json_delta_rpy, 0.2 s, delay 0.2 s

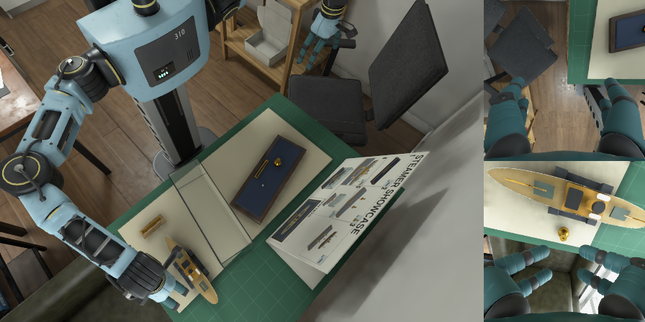R 550 -421 906, 2 -10 -100, 97 26 0, 35, tips 19 -26 110, 19 25 110, -19 25 110, -19 -25 110. L 378 365 1084, 0 0 -100, 0 -100 0, 112, tips 19 66 131, 19 -66 131, -19 -66 131, -19 66 131. Base. Camera 702 -278 1687, -32 30 -90, 69 72 0

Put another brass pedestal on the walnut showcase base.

{"right": {"position": {"x": -0.4, "y": -0.7, "z": -1.4}}}
